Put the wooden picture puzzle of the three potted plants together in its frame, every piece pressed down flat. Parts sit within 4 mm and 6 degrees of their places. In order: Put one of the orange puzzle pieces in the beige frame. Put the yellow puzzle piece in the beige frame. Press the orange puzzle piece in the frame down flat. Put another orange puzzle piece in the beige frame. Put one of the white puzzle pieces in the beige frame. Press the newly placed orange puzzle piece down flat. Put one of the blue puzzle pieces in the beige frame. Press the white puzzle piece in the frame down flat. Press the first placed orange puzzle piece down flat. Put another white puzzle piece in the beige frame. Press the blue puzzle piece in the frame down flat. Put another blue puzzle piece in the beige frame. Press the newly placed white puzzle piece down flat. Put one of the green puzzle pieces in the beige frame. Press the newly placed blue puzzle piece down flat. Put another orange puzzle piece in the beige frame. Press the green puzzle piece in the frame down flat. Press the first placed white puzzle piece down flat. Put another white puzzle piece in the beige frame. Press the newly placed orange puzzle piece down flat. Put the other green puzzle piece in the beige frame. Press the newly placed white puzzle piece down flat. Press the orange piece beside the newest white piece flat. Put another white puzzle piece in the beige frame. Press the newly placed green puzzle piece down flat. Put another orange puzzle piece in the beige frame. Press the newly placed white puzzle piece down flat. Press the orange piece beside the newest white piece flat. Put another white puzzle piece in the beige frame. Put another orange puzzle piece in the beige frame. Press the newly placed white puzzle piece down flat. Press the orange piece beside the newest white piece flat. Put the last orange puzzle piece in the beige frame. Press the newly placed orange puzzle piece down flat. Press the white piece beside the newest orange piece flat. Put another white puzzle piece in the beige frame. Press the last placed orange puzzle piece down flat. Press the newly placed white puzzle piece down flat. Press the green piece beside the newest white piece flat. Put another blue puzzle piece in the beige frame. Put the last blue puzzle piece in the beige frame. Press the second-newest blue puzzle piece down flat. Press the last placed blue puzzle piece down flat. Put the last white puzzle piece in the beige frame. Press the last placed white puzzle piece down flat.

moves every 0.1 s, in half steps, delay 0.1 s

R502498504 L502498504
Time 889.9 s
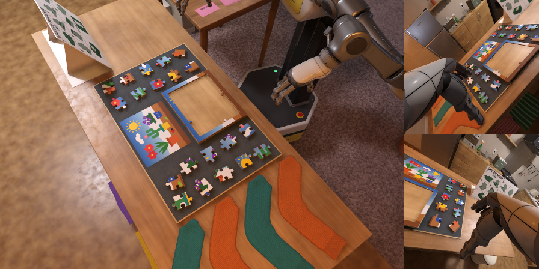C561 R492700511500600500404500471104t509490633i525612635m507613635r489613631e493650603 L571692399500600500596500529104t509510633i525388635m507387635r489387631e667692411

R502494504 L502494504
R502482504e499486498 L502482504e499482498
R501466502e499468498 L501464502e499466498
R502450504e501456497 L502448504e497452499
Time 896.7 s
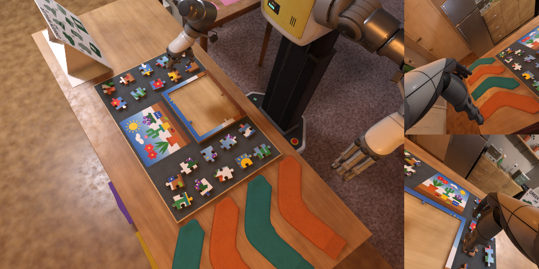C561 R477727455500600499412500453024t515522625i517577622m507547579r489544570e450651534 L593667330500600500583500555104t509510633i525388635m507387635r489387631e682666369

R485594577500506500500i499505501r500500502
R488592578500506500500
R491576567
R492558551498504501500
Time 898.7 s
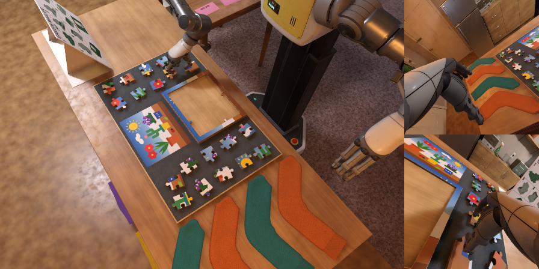C561 R473755476499600500409499458030t515519622i516583623m506547580r489543572e453667554 L593667330500600500583500555104t509510633i525388635m507387635r489387631e681666369

R462468532
R431456555
R425450560
R441452547
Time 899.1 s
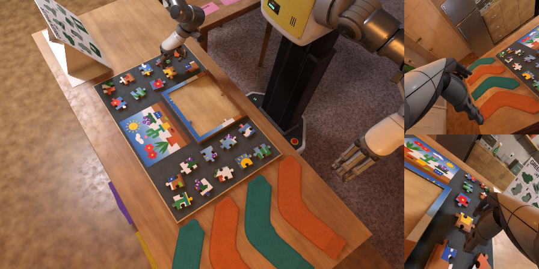C561 R464748483499600500409499458030t515519622i516583623m506547580r489543572e455658562 L593667330500600500583500555104t509510633i525388635m507387635r489387631e681666369

R466468526
hold
hold
hold
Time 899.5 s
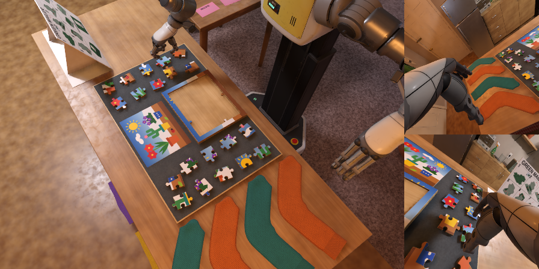C561 R458743488500600500409499458030t515519622i516583623m506547580r489543572e458650572 L593667330500600500583500555104t509510633i525388635m507387635r489387631e682666369

R525526487500498500500
R547552474500496500500
R552558470500496500500
R538542477
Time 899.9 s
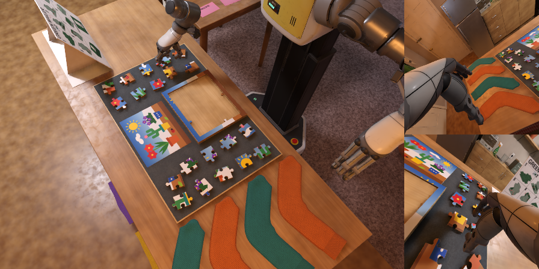C561 R464749484500600500410500456030t515519622i516583623m506547580r489543572e456655567 L593667330500600500583500555104t509510633i525388635m507387635r489387631e681666369

R521528487
R510518497
hold
R502502504
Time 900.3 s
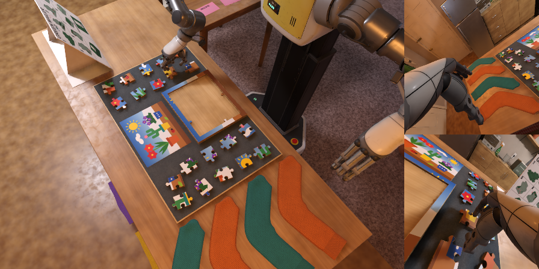C561 R468755481500600500410500456030t515519622i516583623m506547580r489543572e455663561 L593667330500600500583500555104t509510633i525388635m507387635r489387631e681666369

hold
hold
hold
R499504503498498501500
R499508503
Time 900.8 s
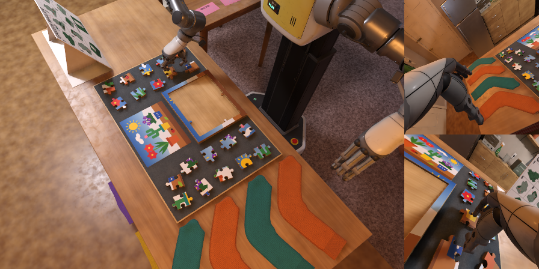C561 R468755481500600500410499456030t515519622i516583623m506547580r489543572e455663561 L593667330500600500583500555104t509510633i525388635m507387635r489387631e681666369

R502510504
R501508502
R501506502
R501504502
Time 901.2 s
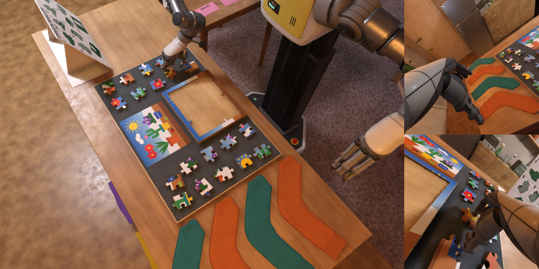C561 R467757481499600499411499455030t515519622i516583623m506547580r489543572e455665561 L593667330500600500583500555104t509510633i525388635m507387635r489387631e681666369

R502504504
R501498502
R501498502
hold
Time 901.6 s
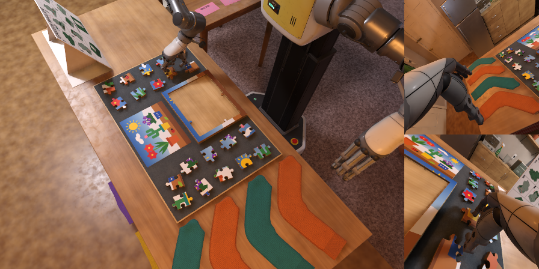C561 R468757481499600499411499455030t515519622i516583623m506547580r489543572e455665561 L593667330500600500583500555104t509510633i525388635m507387635r489387631e681666369

hold
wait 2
R502494504t500499501i500500501
R499488503t499497503i500503504
R487488500i500503503
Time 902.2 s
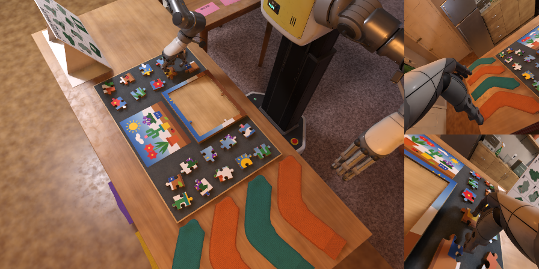C561 R468757481499600499411499455031t514518622i516583624m506547580r489543572e455665561 L593667330500600500583500555104t509510633i525388635m507387635r489387631e681666369

R474490497
R471494496
R479498497502502499500
R488506499
